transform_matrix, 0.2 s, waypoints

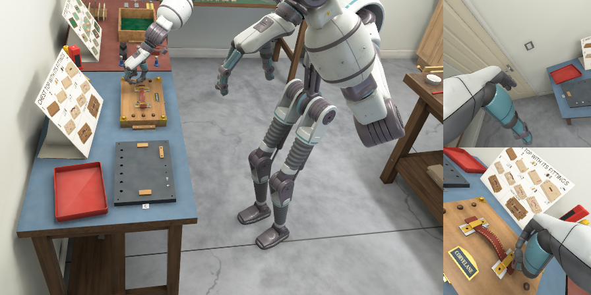R 600 -482 879, 0 1 -100, 100 1 0, 0, tips 24 46 133, 27 68 135, 9 56 79. L 647 427 1414, 0 0 -100, -100 0 0, 119, tips 21 14 152, 30 -130 154, 6 -130 154. Base. Camera 1180 1109 1906, -45 -63 -64, -86 51 10
right matrix: -0.011 1.000 0.001 0.600 1.000 0.011 0.005 -0.482 0.005 0.001 -1.000 0.879; gripper: 0.000; thumb: 0.024 0.046 0.133; index: 0.027 0.068 0.135; middle: 0.009 0.056 0.079
left matrix: -0.003 -1.000 -0.001 0.647 -1.000 0.003 0.000 0.427 0.000 0.001 -1.000 1.414; gripper: 0.119; thumb: 0.021 0.014 0.152; index: 0.030 -0.130 0.154; middle: 0.006 -0.130 0.154
base: 0.000 0.000 0.000

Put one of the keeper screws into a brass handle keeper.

right matrix: -0.011 1.000 0.007 0.599 1.000 0.011 0.000 -0.483 0.000 0.007 -1.000 0.873; thumb: 0.025 0.051 0.130; index: 0.028 0.063 0.133; middle: 0.009 0.055 0.080
left matrix: -0.003 -1.000 0.000 0.646 -1.000 0.003 0.000 0.427 0.000 0.000 -1.000 1.414
